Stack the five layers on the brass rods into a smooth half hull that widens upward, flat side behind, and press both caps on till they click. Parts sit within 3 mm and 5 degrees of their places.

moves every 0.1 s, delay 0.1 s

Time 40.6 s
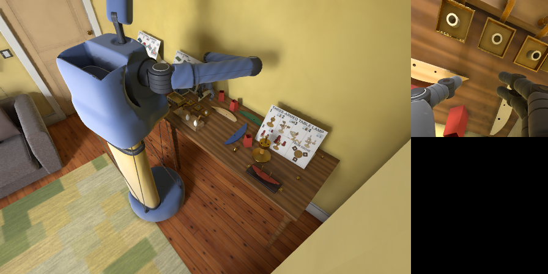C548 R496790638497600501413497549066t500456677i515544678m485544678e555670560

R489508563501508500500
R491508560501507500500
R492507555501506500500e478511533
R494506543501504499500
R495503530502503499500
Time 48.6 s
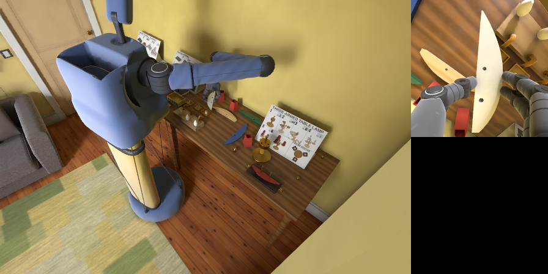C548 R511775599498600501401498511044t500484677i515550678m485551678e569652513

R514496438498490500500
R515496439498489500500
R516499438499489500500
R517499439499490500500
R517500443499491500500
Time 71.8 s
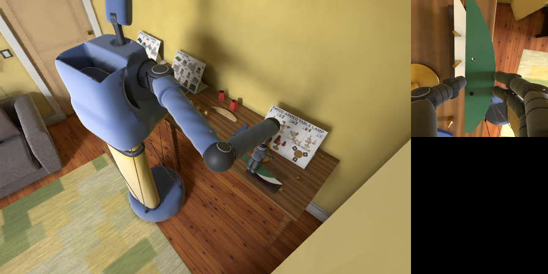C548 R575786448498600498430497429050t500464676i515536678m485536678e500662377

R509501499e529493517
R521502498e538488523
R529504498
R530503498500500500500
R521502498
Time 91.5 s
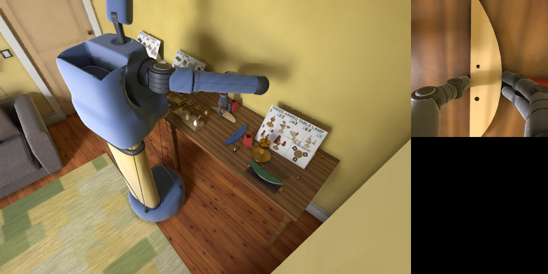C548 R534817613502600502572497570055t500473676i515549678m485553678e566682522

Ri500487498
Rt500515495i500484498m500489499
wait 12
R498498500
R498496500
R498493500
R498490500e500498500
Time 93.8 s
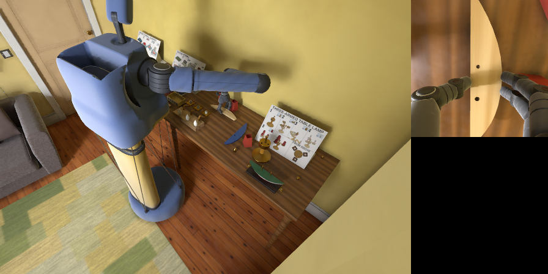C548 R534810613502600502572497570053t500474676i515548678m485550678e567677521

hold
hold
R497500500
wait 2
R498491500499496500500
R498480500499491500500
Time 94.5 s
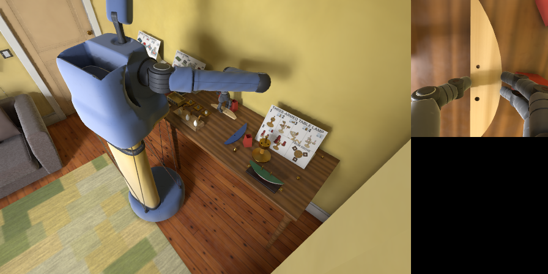C548 R535808613502600502571497570053t500474676i515548678m485550678e567676521

R498467498499485500500e503484493
R499459493499481500500
R501455486499478500500
R503457476499476500500
R506467465499475500500
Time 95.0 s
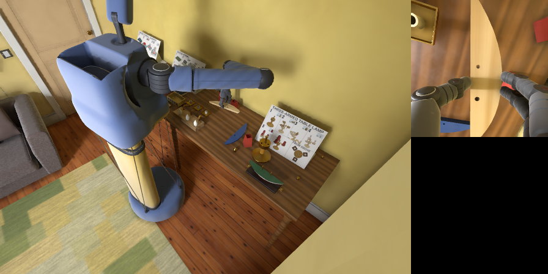C548 R536790609502600502546498589053t500474676i515548678m485550678e569664512

R508477457498475500500e502489454
R510488453498476500500e501494450
R510494451499476500500e498499448
R510500449498476500500e497505445
R511497450499475500500e494501446
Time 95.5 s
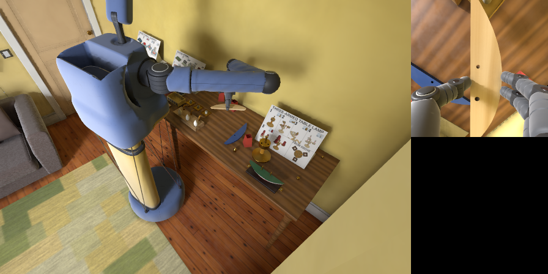C548 R542781586501600502503498600053t500474676i515548678m485550678e569659486

R510501450499475500500
R510499450499476500500
R510501450498476500500
R510499450499476500500
R510499451499476500500
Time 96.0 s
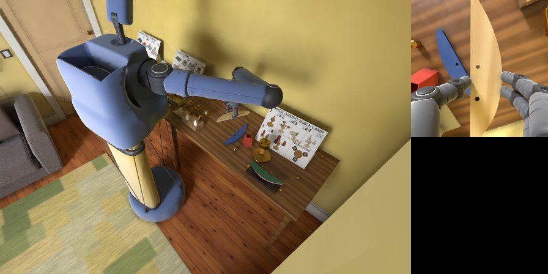C548 R548781560501600501459500591053t500474676i515548678m485550678e563660456

R510500450499476500500
R510500451499476500500
R510500450499476500500
R510499450499476500500
R510499450499475500500
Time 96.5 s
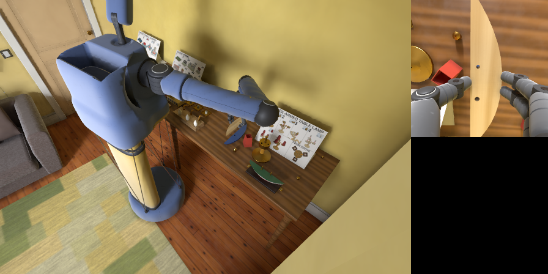C548 R555781534500600500425500566053t500474676i515548678m485550678e550662427

R511499450499475500500
R511500451499476500500
R510500451499476500500
R510500451499476500500e475504471
R510499451500475500500e475504473
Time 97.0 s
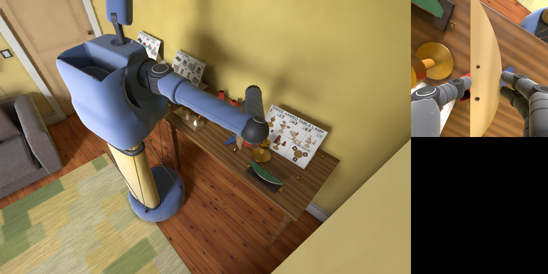C548 R562781507500600499404500527053t500474676i515548678m485550678e533663404

R510499451500475501500e477503477
R510499450499476501500e479502480
R511500451499476500500
R511500451499476500500
R510499451500475500500
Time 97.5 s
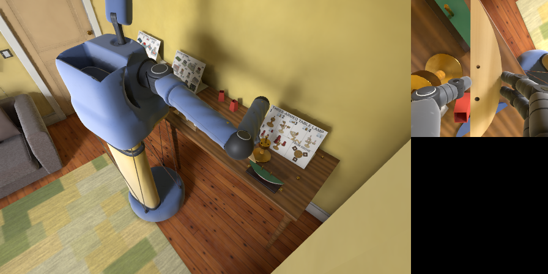C548 R569781481499600499402499483053t500474676i515548678m485550678e516664388

R510499451500475500500e484498488
R510499451500476500500e490499493
R510502454500477500500e494499496
R508505459499479500500e502495501
R505510473500484500500t500514496e512490507
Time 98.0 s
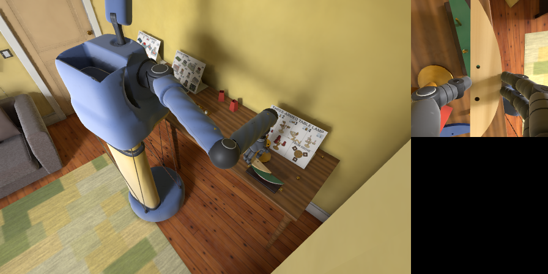C548 R575782455498600498418498443053t500474676i515548678m485550678e502662378

R502514488500489500500e522485513
R499510497500494500500e524489515
R498504501e522499514
hold
R497499501500500499500
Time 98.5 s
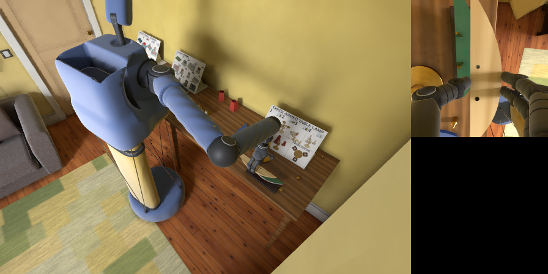C548 R577786450498600498427497432053t500474676i515548678m485550678e503657379

hold
R498500500
hold
hold
R498500501
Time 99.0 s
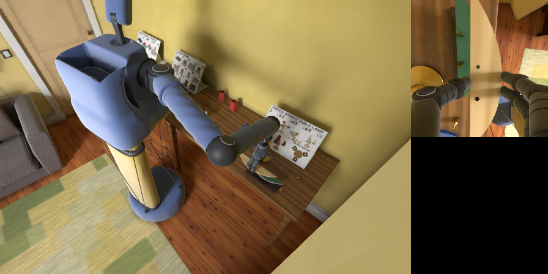C548 R577786450499600498427498431053t500474676i515548678m485550678e503657379

hold
hold
hold
R506500500
R515501497
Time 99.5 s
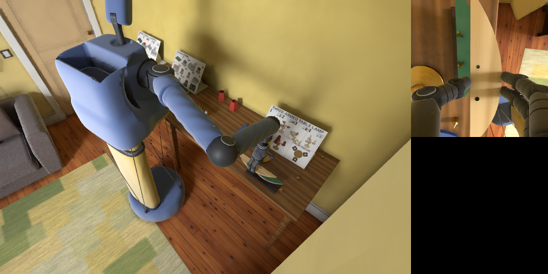C548 R578786450499600498427498431053t500474676i515548678m485550678e503657379

R525502495500500501500
R529503493e536506523
R526502494e534508523
R519501495
R512500497
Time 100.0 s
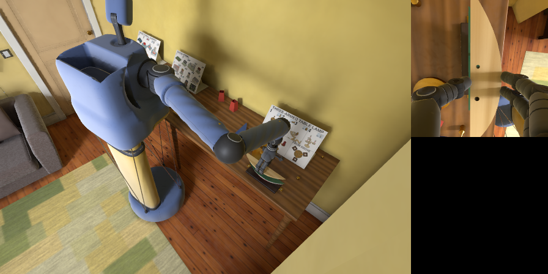C548 R592787447498600498427497431053t500474676i515548678m485550678e510658384

R506500499
R502500500
hold
hold
hold
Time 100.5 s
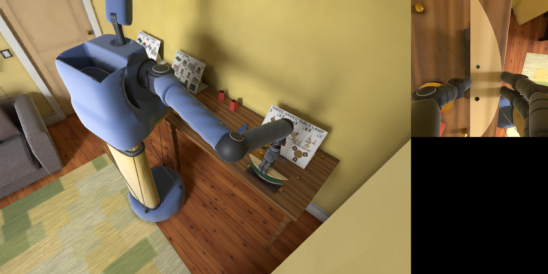C548 R594787447498600498427497431053t500474676i515548678m485550678e511658385

hold
hold
R497500501
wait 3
R497501500
hold
R497502499
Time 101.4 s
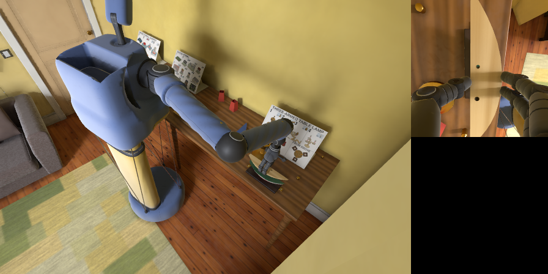C548 R594788447498600498427497431053t500474676i515548678m485550678e511658384

R498503500
R498504500
R497505501
R497504501
R497504501
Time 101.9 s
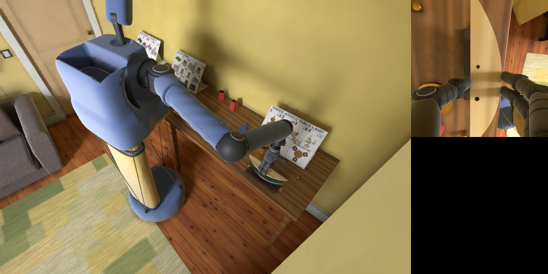C548 R594790447498600498427497431053t500474676i515548678m485550678e512658385

hold
hold
hold
Rt500501500i500501500m500497500
Ri500502500m500495500
Ri500503500m500494500
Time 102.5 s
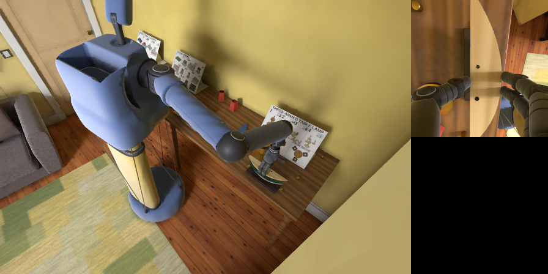C548 R594790447499600498427497431055t500472677i515549678m485550678e512658385

Rt500504499i500501500m500492500
Rt500506499m500491500
Rt500508498i500499500m500490500
hold
hold
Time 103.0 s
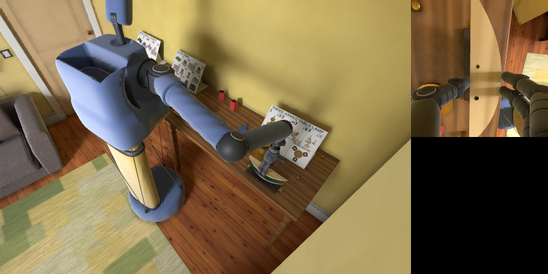C548 R594790447499600498427497431055t500473677i515550678m485549679e512658385

hold
R498508500t500503499i500499500m500498499
R498516500t500504498m500499498
R497519500t500505497
R497517501t500507497m500496499
R497513500t500507498i500498500m500494500e525509519
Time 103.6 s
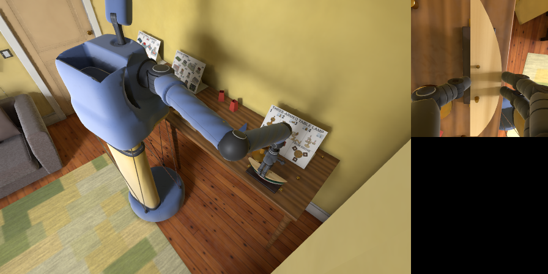C548 R594796447498600498427497431055t500473676i515550678m485551677e515658387

R497510500t500508499i500497500m500492501
hold
hold
Rt500499501i500501500m500499500
hold
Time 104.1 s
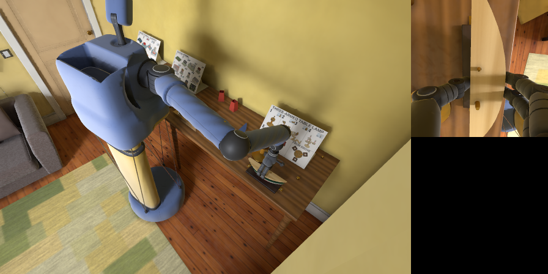C548 R594799447499600498427497431052t500474677i515548678m485549678e515659387

R497502499
R497501500i500499500
Rt500501499i500501500m500501500
Rt500500499i500502500m500503500
Rt500498499i500504500m500504500
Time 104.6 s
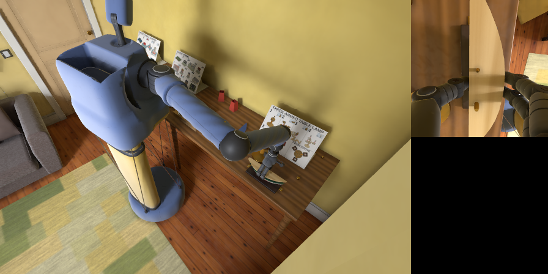C548 R594799446498600498427497431055t500472677i515549678m485549678e515659387

Rt500497499i500505500m500505500
Rt500485499m500505500
Rt500482500i500501500m500501500
Rt500487500i500497500m500498500
Rt500495500i500495500m500495500
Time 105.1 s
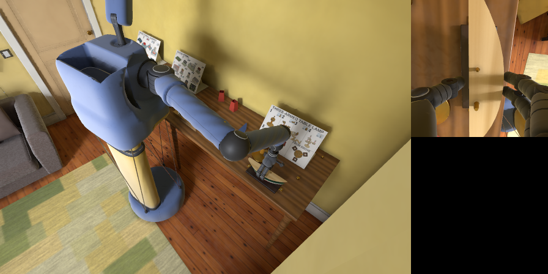C548 R594799447498600498427497431076t500456677i515553678m485554678e515659387

Ri500494500m500494500
Ri500494500m500493500
hold
Ri500497500m500496500
Rm500496500
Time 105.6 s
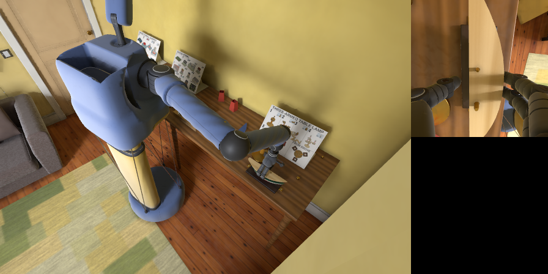C548 R594799446498600498427497431070t500454676i515545678m485547678e515659387

Rm500496500
Rm500496500
Rm500495500
Rm500495499
R497499501
R495494498500499500500m500495499
R492489496501497500500m500495499
R493491497m500495500
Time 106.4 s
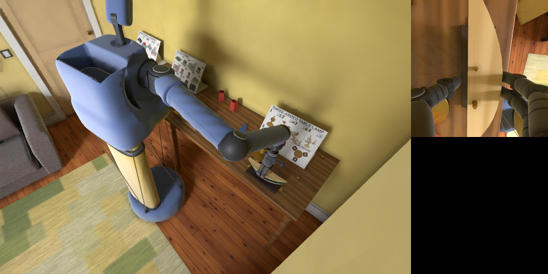C548 R593797446499600498429498430068t500454676i515545678m485543678e513658385

hold
hold
Rm500499500
hold
Rm500500499
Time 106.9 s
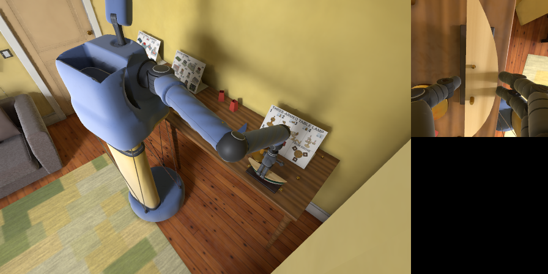C548 R592796445499600498429498429068t500454676i515545678m485542678e512658385

Rt500504500i500496500m500499500
R497500500t500505500i500495500m500499500
Rt500505500i500495500m500500501
Rt500505500i500495500
Rt500505500i500495500
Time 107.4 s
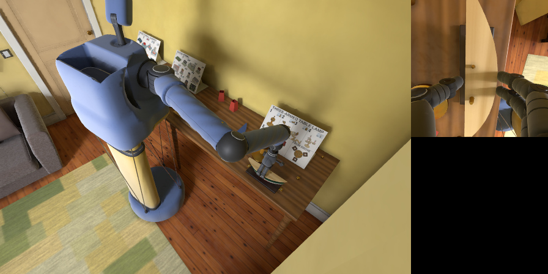C548 R592796445499600498429498429060t500459677i515540678m485543678e512658385

Rt500505500i500500499
Rt500505500i500501500
Rt500502499i500497499m500497499
Rt500508498i500491499m500492499
Rt500513497i500486498m500487498
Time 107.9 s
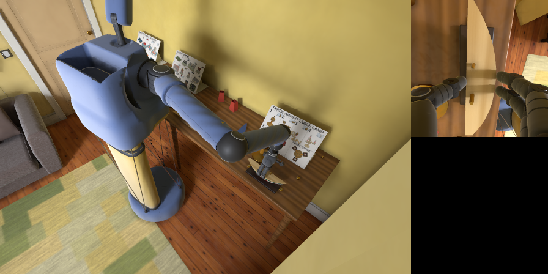C548 R592796445499600498429498429050t500466676i515537678m485540678e512658385

Rt500501501i500498500m500498500
Rt500501502i500497501m500496501
Rt500501502i500502501m500497501
hold
Rt500504500i500502500m500495500
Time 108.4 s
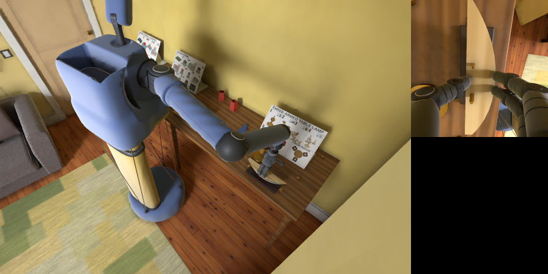C548 R592796445499600498429498429038t500473676i515533678m485533678e512658385

Rt500505500m500499500
hold
Rt500504500
R497502500500500501500t500505500
R497502500501500502500t500502499i500498500m500497499
R497502500502500503500t500508497i500494499m500492498
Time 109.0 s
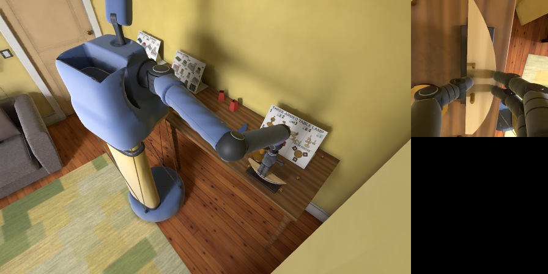C548 R593796445498600499429498429034t500477677i515534678m485534679e512658385

R497502499503500503500t500513495i500489498m500487497
R497502499503501504500t500515494i500488497m500485496
R497502500503501504500
R497502500502500503500
R497502501502500503500
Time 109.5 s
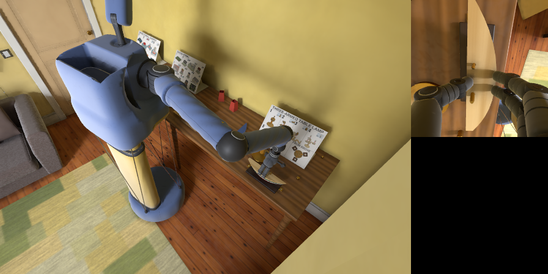C548 R593796445494600503429498430034t500477676i515533678m485533679e512658385

hold
R497502501
hold
hold
R495507500498500498500t500513495m500501500
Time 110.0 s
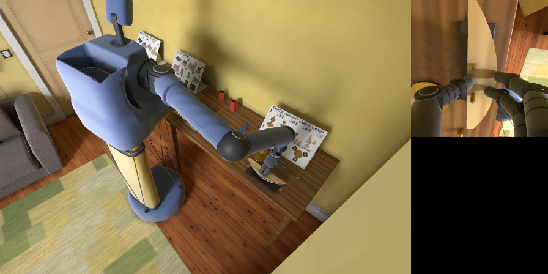C548 R593796445492600504429497429027t500478676i515534678m485519675e513658386

R495511501496500496500t500506498i500489499m500503502
R495514500496500496500t500497500i500491500m500506503e524509518
R495516500497500497500t500494501i500491500m500506503
Rt500494501i500490500
R497516499500500500500t500500501i500497500m500503502
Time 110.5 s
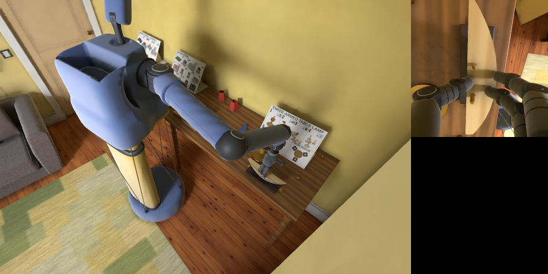C548 R592796445499600498429497429028t500476675i515533678m485520675e513658386

Rt500507499i500494499m500499501
Rt500512497i500490498m500495500
Rt500512497i500488498
Rt500504499i500494499m500501501
Rt500487502i500504500m500517503
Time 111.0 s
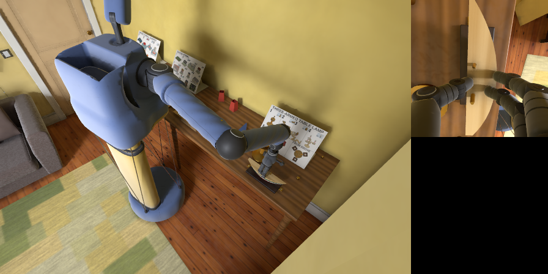C548 R593796446498600498429497429026t500478674i515535678m485518675e513659386

Rt500475502i500511500m500526503
Rt500472503i500512501m500530504
Rt500469504i500515502m500533504
R495512499t500489501i500511502m500534506
Rt500499500i500503500m500539507
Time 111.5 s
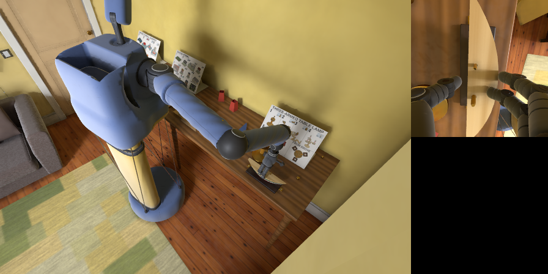C548 R593797446497600498429497429065t500449677i515548678m485526670e514659387

R494508498t500504500i500498500m500542508
R493499497m500546507
R492487499500500497500m500545506
R486474511498497490500m500514501e498499499
R478461525495493482500i500499500m500484500e491499493
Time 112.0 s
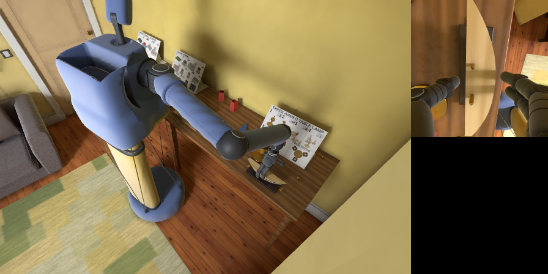C548 R592794445500600497429498429085t500452677i515547678m485571678e509657383

R469465538491488476500m500477500e495497497
R464474546489485473500m500483500e505498503
R463481550489483473500m500491500e515498508
R464483551489481475500e522500513
R465487550490480483500e530502519
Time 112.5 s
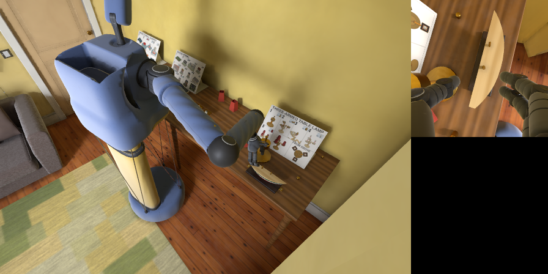C548 R578778465544589488452512413073t500452677i515547678m485548679e506655381

R467490548491480492500e534504525
R471494547492480498500e537506528
R474495548492479500500e539508531
R477497549493478501500e539510533
R481498550493478501500e539509534
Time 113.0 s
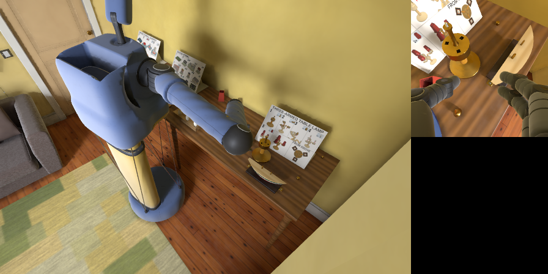C548 R564773490558582495488502401073t500452677i515547678m485547679e524656395

R485500551492479501500e537513536
R489498554492479500500e536511537
R492502558492478500500e534509538
R494506557492478502500e529510534
R499508554492479509500
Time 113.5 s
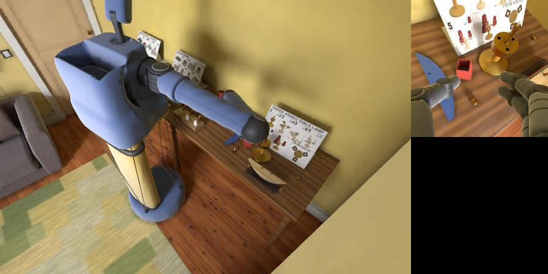C548 R560774516557582507527489404073t500452677i515547678m485547679e544661418

R503512553490480518500
R507514553489481524500
R506522552489481529500e527504550
R505532545490483528500e527509556
R503542535491485525500
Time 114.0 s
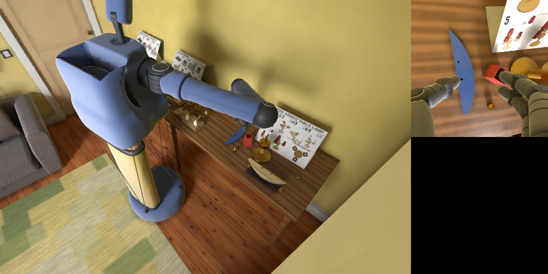C548 R562783544521598505563490423072t500452677i515547678m485547679e558664442

R501542522493489517500
R499533510497492507500
R497518502
hold
hold
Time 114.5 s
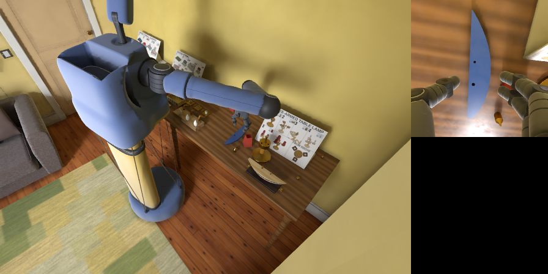C548 R563799552502600498576497435072t500452677i515547678m485547679e562667454

R498500500
hold
hold
hold
R498500499
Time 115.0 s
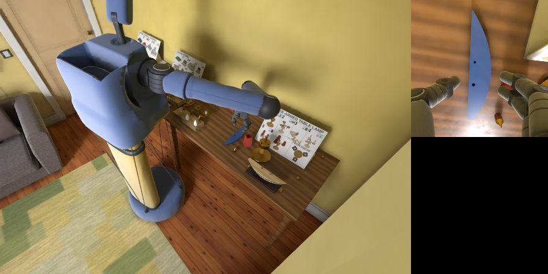C548 R563799552502600498575497434072t500452677i515547678m485547679e562667454

hold
hold
hold
R497509500t500501500i500499500m500499500
R497519499t500506499i500495499m500495499
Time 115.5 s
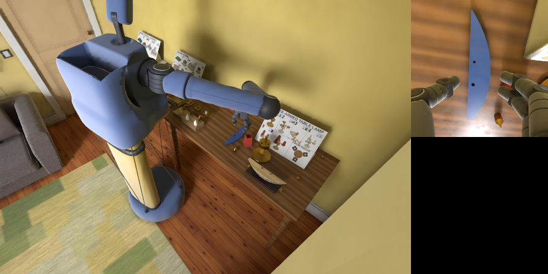C548 R563800551503600498575497434072t500452677i515547678m485547679e562668454

R496529497t500503500i500497500m500497500
R496532497500501500500t500499500i500499500m500500499
R497528498t500498500i500501500m500502500
R497520500i500501500
R497514500
